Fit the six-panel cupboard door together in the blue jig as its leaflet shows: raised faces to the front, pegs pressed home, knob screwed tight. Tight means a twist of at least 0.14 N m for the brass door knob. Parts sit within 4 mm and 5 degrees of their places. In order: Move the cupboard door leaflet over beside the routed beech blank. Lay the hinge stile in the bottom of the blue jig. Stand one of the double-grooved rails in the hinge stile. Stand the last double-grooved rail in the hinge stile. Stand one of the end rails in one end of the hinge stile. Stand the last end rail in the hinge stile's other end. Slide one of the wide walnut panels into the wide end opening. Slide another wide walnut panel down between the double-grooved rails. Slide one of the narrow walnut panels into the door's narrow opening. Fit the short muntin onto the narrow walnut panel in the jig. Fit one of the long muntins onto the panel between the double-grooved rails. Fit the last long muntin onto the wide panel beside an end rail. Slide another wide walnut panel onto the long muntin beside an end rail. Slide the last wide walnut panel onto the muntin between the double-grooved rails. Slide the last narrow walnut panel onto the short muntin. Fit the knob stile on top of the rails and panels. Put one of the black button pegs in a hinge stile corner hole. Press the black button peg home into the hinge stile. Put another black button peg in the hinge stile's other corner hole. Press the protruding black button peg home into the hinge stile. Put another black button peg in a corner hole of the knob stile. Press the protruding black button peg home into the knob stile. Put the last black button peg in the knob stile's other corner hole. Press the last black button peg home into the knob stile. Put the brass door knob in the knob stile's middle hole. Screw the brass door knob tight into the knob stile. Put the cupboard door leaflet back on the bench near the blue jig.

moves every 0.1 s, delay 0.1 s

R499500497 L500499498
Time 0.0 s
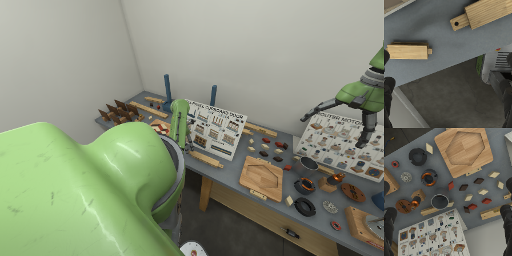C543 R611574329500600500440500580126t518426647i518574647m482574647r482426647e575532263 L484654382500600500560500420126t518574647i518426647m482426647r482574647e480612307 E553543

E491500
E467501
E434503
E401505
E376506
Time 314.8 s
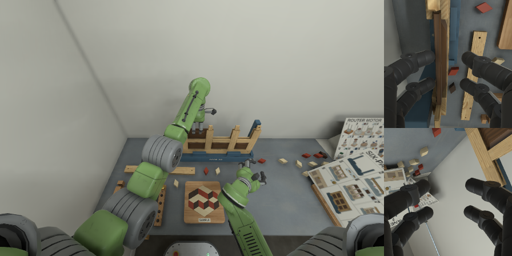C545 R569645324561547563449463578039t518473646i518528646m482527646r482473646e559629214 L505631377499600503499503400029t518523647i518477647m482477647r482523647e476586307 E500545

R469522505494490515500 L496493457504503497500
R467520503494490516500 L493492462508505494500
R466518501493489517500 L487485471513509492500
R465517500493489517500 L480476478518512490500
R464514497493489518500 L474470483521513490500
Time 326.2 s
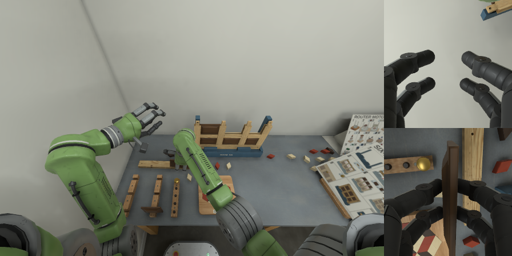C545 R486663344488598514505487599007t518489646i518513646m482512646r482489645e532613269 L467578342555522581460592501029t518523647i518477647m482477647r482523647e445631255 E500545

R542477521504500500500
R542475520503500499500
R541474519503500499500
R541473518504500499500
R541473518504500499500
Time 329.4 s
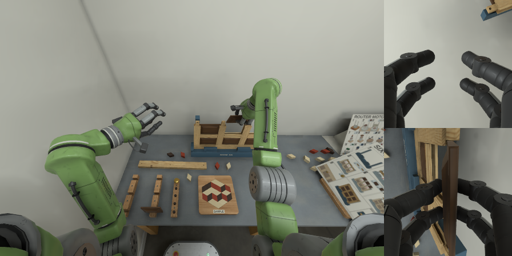C545 R562617383498590543494456590007t518489646i518513646m482512646r482489645e554597288 L467578342555523581460592501029t518523647i518477647m482477647r482523647e444631255 E500545

R501503501500501500500
R500504501500503500500
R498506501501504500500
R498507502501503500500
R498507503500502500500
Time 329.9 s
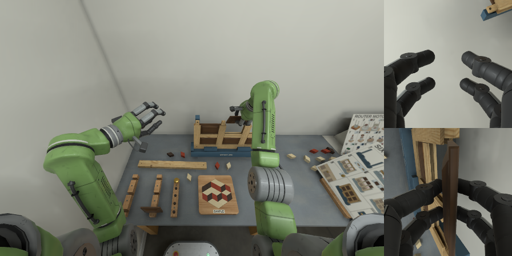C545 R562620384499590544497456590007t518489646i518513646m482512646r482489646e554599289 L467578342555523581460592501029t518523647i518477647m482477647r482523647e444630255 E500545

R499507502
R499506500
R499505498
R500503498498500500500
R500502498495500500500
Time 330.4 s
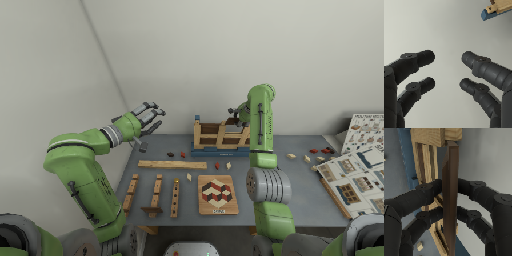C545 R562623385500590543499457590007t518489646i518513646m482512646r482489646e554601289 L467578342555523581460592501029t518523647i518477647m482477647r482523647e444631255 E500545

R500500502492500500500
R499500505489500500500
R500498508487500500500
R500499508486500500500
R500499508486500500500e502471530
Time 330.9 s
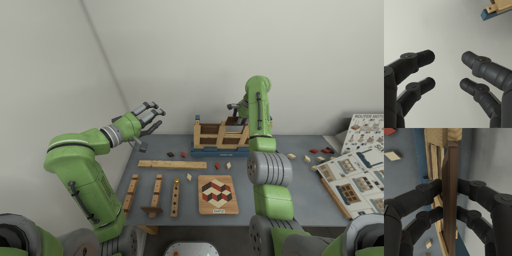C545 R562624387500597526499474597007t518489646i518513646m482512646r482489646e554592297 L467578342555523581460592501029t518523647i518477647m482477647r482523647e444631255 E500545

R500500507486500500500e502475532
R500500506487500500500e502479531
R500501505489500500500e501483526
R500499502494500500500
hold
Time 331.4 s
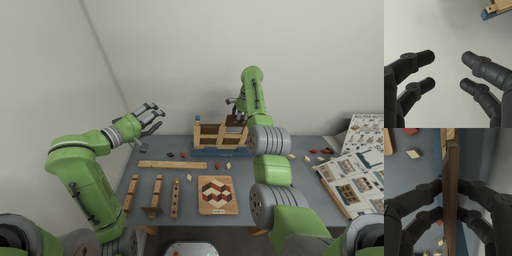C545 R562626390500600502498498600007t518489646i518513646m482512646r482489646e555580313 L467579341555523581460592501029t518523647i518477647m482477647r482523647e444631254 E500545

hold
hold
hold
R500513499e501513501 Le500500500
R500526499501500501500e501523500 Le500499499
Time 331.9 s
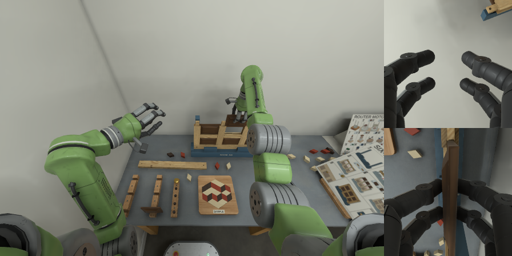C545 R562626391500600502498498600007t518489646i518513646m482512646r482489646e555579314 L467578341555523581460592501029t518523647i518477647m482477647r482523647e444631254 E500545

R500532498e501525499 Le500499499
R500528499501499501500e500512499 Le499501504
R500522498
R500514498
R500510498
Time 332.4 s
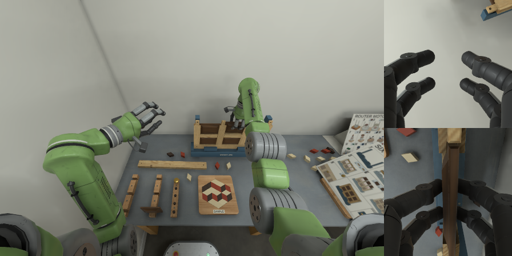C545 R562640390498600502498498600007t518489646i518513646m482512646r482489646e555587313 L467577341555523581460592501029t518523647i518477647m482477647r482523647e444630254 E500545

R500509498
R500505498
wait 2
R500501499t500508497i500489496m500490496r500510496
Rt500499500i500499500m500499500r500501500
Ri500501500m500501500r500499500
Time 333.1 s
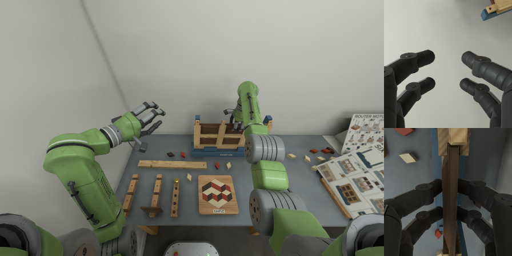C545 R562643391499600503498497600008t518489646i518513646m482512646r482488646e555589313 L467577342555523581460592501029t518523647i518477647m482477647r482523647e444630255 E500545

Rt500499500i500501500m500501500r500499500
Rt500498500i500502500m500502500r500498500
Rt500497500i500502500m500502500r500498500
Rt500490500i500509500m500509500r500491500
Ri500507500
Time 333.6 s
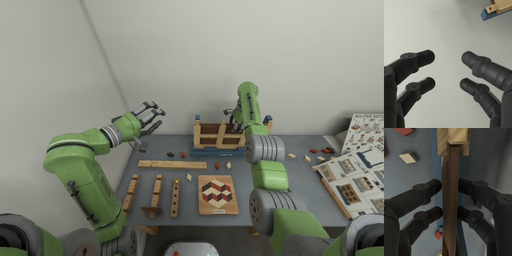C545 R562643390498600502498498600015t518485647i518516646m482515646r482485646e555590312 L467578341555523581460592501029t518523647i518477647m482477647r482523647e444630255 E500545

hold
Ri500502500m500503501
hold
hold
R499487498t500496500i500504500m500504500r500496501 L499497498e501494496
R499474497e500485502 L498495498e500494498
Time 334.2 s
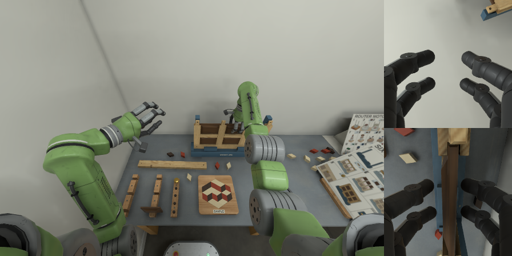C545 R562643390498600502498498600029t518477647i518523647m482523647r482477646e555590312 L467577341555523581460592501029t518523647i518477647m482477647r482523647e444630255 E500545

R500468492500500500500i500504500e501489501 L497494497
R500472485r500498500 L496495496
R500478472 L496492497
R499490460 L497492497
R493500455499501500500 L496491496
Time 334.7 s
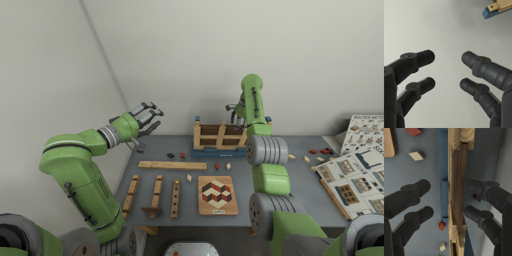C545 R562632384498600503498497600038t518473647i518527647m482527647r482473647e555588308 L465577341555523581460592501029t518523647i518477647m482477647r482523647e444630254 E500545

R484509457 L496490495
R472518466498502500500 L495490496
R463525474 L494490497
R459527478498501500500 L493490497
R457527479499501500500e484519480 L493491497
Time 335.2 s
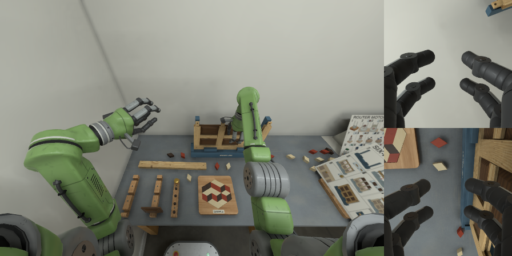C545 R551638366499600503500497600038t518473647i518527647m482527647r482473647e549596290 L463572340555523581460592501029t518523647i518477647m482477647r482523647e442627258 E500545

R457526478e485519481 L493490496
R458525477499501501500e486520483 L493490494
R459523477 L493491493500500500500
R459523476 L492492493
R458522476500501500500 L491495494
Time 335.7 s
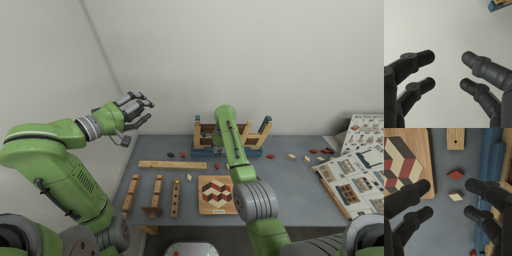C545 R529651355499600502502498600038t518473647i518527647m482527647r482473647e542605279 L459566338555523580460592501029t518523647i518477647m482477647r482523647e439622260 E500545

R458522475 L490499494
R458520475 L490502494
R458519474 L491504494
R458517473 L493507495
R458516471 L493508495
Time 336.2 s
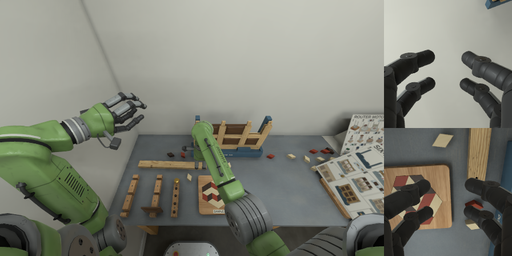C545 R507662342500600502503498600038t518473647i518527647m482527647r482473647e536611270 L454566335555523580460592501029t518523647i518477647m482477647r482523647e438622258 E500545

R459515471 L494509495
R459514470 L495509495
R459512469 L495509496
R459511468 L495509497
R460510467 L496509497
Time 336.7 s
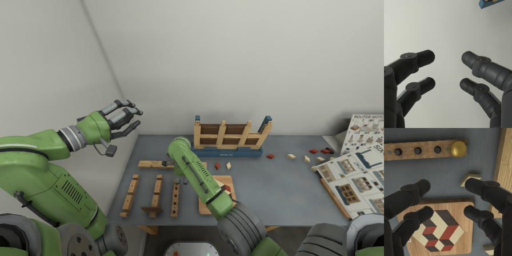C545 R484670327500600502503498600038t518473647i518527647m482527647r482473647e531613264 L450571334555523581460592501029t518523647i518477647m482477647r482523647e438625255 E500545

R460508466 L497509496
R460507465 L497508496
R461506465499499500500 L497507497
R462505464 L498506497
R463504465 L499505497
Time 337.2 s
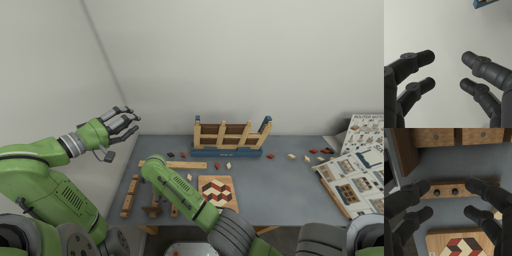C545 R462675309501600502502498600038t518473647i518527647m482527647r482473647e523613261 L448576332555523581460592501029t518523647i518477647m482477647r482523647e440627252 E500545

R469505469500499501500 L499505497
R476505475500498501500 L499504498
R487503485499498501500
hold
L502500499
